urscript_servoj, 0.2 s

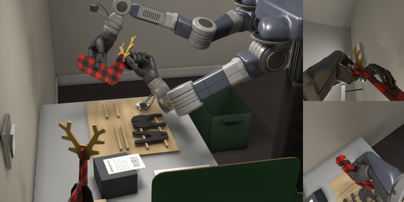R joints -44 91 69 46 -61 -80 56, 664 88 1086, -1 70 -72, 71 -50 -50, 0, tips 15 38 124, 21 54 125, 4 52 126, -13 50 121, -28 48 109. L joints 16 65 -119 78 -83 -86 39, 559 -5 1094, 69 28 67, -9 95 -30, 14, tips 15 -27 124, 15 -68 125, 6 -45 63, -10 -43 56, -22 -41 51. Torso joints 580. Base. Camera 385 1457 1662, 5 -89 -46, -100 -6 1
servoj([-0.7677, 1.5946, 1.2098, 0.7967, -1.0667, -1.3977, 0.9702]) # right
rq_move(255) # right
set_thumb([0.015, 0.038, 0.124]) # right
set_index([0.021, 0.054, 0.125]) # right
set_middle([0.004, 0.052, 0.126]) # right
set_ring([-0.013, 0.050, 0.121]) # right
set_little([-0.028, 0.048, 0.109]) # right
servoj([0.2836, 1.1292, -2.0697, 1.3563, -1.4535, -1.5093, 0.6857]) # left
rq_move(219) # left
set_thumb([0.015, -0.027, 0.124]) # left
set_index([0.015, -0.068, 0.125]) # left
set_middle([0.006, -0.045, 0.063]) # left
set_ring([-0.010, -0.043, 0.056]) # left
set_little([-0.022, -0.041, 0.051]) # left
set_torso([0.580])
set_base([0.000, 0.000, 0.0000])

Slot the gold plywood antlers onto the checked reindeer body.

servoj([-0.7677, 1.5949, 1.2093, 0.7966, -1.0675, -1.3987, 0.9716]) # right
set_thumb([0.015, 0.066, 0.112]) # right
set_index([0.020, 0.038, 0.118]) # right
set_middle([0.005, 0.043, 0.120]) # right
set_ring([-0.013, 0.048, 0.120]) # right
set_little([-0.027, 0.047, 0.108]) # right
servoj([0.2926, 1.1301, -2.0761, 1.3593, -1.4571, -1.5083, 0.6896]) # left
rq_move(255) # left
set_thumb([0.016, -0.039, 0.122]) # left
set_index([0.017, -0.056, 0.122]) # left
set_little([-0.022, -0.042, 0.051]) # left
set_base([0.000, 0.000, 0.0001])
